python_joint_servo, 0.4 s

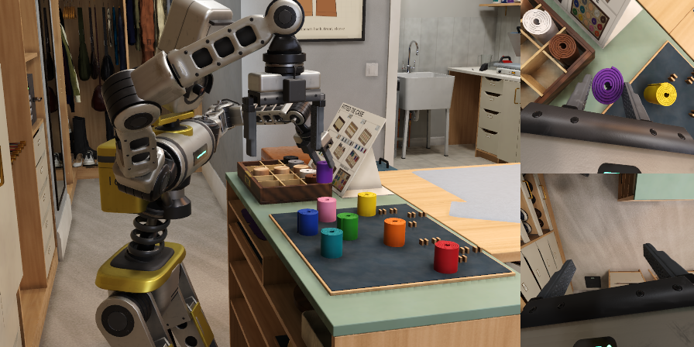R joints 163 50 -140 72 -56 115 -116, 378 -413 391, 0 0 -100, 81 59 0, 110. L joints 79 96 -70 123 -117 91 80, 366 503 149, 32 46 -83, 82 -57 0, 48. Torso joints 423. Base. Camera 532 -1431 602, -18 95 -24, 98 19 -1
right.servo_j([2.843, 0.869, -2.437, 1.249, -0.972, 2.015, -2.026])
right.gripper.move(0.110)
left.servo_j([1.377, 1.684, -1.220, 2.147, -2.049, 1.596, 1.398])
left.gripper.move(0.048)
torso.move(0.423)
base.move(0.000, 0.000, 0.000)

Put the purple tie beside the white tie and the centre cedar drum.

right.servo_j([2.844, 0.875, -2.439, 1.260, -0.974, 2.009, -2.021])
left.servo_j([1.429, 1.937, -1.309, 2.120, -2.035, 1.517, 1.335])
left.gripper.move(0.047)
torso.move(0.425)
